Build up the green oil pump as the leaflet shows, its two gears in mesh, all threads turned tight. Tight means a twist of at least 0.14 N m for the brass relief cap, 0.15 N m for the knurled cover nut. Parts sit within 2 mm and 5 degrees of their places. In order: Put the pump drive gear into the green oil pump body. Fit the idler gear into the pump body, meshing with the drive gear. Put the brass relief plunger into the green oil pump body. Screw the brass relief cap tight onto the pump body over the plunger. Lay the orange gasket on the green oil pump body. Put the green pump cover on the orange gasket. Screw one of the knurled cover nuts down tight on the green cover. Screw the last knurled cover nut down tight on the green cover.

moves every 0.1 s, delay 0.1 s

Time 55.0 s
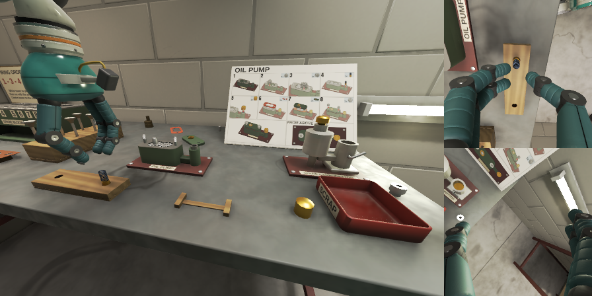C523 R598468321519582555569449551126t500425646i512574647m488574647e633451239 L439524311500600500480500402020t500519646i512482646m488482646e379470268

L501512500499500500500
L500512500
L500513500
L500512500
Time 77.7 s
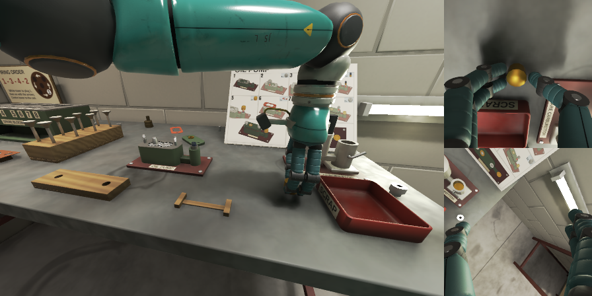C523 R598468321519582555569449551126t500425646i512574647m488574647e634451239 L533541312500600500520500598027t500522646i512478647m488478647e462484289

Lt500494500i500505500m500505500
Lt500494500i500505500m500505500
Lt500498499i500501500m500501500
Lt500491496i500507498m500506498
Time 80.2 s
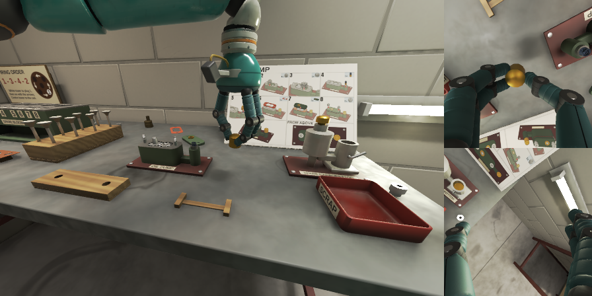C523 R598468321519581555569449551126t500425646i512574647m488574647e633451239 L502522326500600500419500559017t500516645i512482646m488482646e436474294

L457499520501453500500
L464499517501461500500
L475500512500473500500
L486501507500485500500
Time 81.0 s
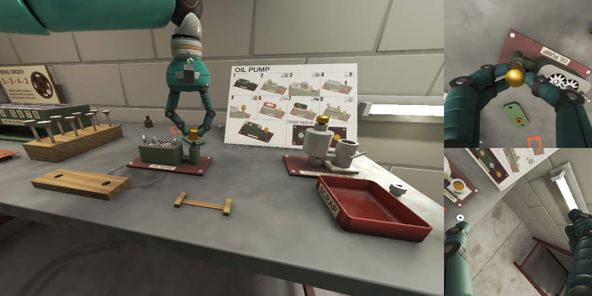C523 R598468321519582555569449551126t500425646i512574647m488574647e634451239 L480522336500600500402500482017t500516645i512482646m488482646e421474292

L499501500499496499500
L499501500498493497500
L498502499497491495500
L498503499497491495500
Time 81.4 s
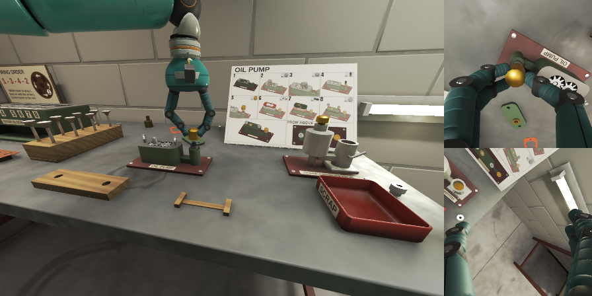C523 R598468321519582555569449551126t500425646i512574647m488574647e633451239 L480522336502600499403502476017t500516645i512482646m488482646e420475292

L498506500499495497500t500481492i500518493
L500508500500498499500
L500509500
L500509500
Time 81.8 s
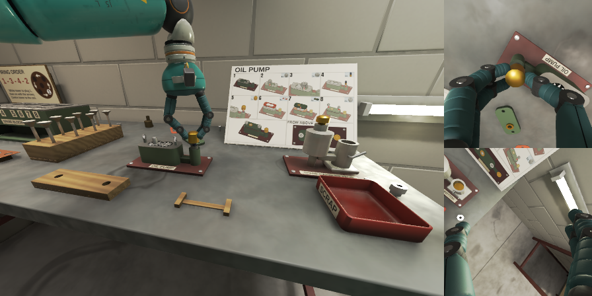C523 R598468321519582555569449551126t500425646i512574647m488574647e634451239 L479524336507600497406506468017t500516645i512482646m488482646e418477291

L500507500
L500504500
hold
hold
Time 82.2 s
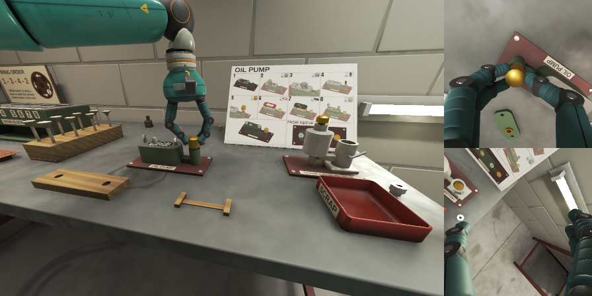C523 R598468321519581555569449551126t500425646i512574647m488574647e634451239 L479527336507600497406506468017t500516645i512482646m488483646e418479291

L500501500500508500500
L500501500500519500500t500483493i500516494m500514495
L500501501499535500500t500484494i500515494
L500501502499550500500t500485494m500513495
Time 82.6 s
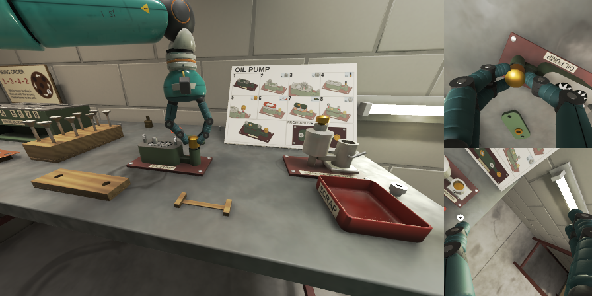C523 R598468321519582555569449551126t500425646i512574647m488574647e634451239 L479527336507600496401506487017t500516645i512482646m488483646e418478291

L501501502499557500500i500514494
L501501501500558501500t500486495i500514495m500512496
L501501501500558500500i500513495
L501501501499558500500
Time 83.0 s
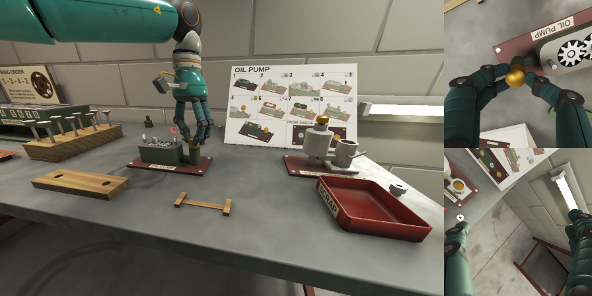C523 R598468321519582555569449551126t500425646i512574647m488574647e633451239 L480527337501600493425506566017t500516645i512482646m488483646e422475293

L501501500499558501500
L501501500499558501500
L501501500499558500500
L501501499499558500500
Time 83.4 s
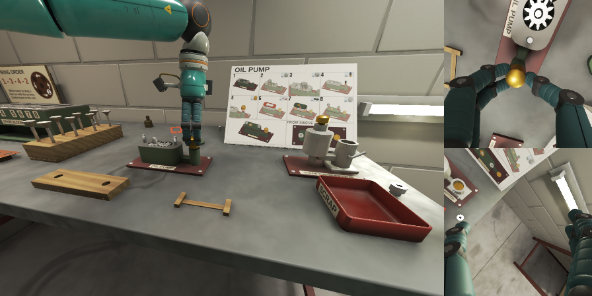C523 R598468321519582555569449551126t500425646i512574647m488574647e633451239 L480527337495600494502506600017t500516645i512482646m488483646e426473294

L500501499500558500500
L500501499499558500500
L500501499499558500500t500486495m500511496
L499501499499558500500
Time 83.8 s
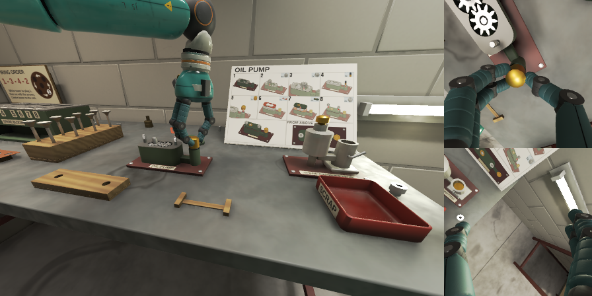C523 R598468321519582555569449551126t500425646i512574647m488574647e633451239 L481527337492600500578506562017t500516645i512482646m488483646e425471294

L499501498500558500500
L499501499500558501500
L498501499499558501500
L498501499499558500500
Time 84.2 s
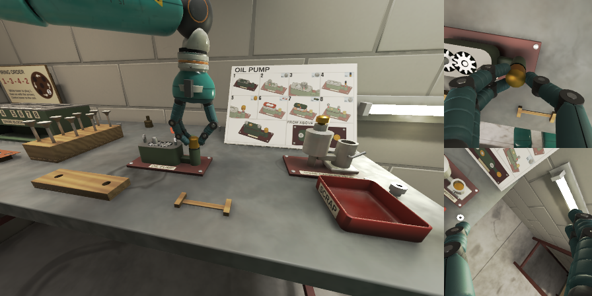C523 R598468321519582555569449551126t500425646i512574647m488574647e633451239 L481527336495600506598506479017t500516645i512482646m488483646e421469293

L498501499499558500500
L497501500499558500500
L497501500500558500500
L497501500500558500500
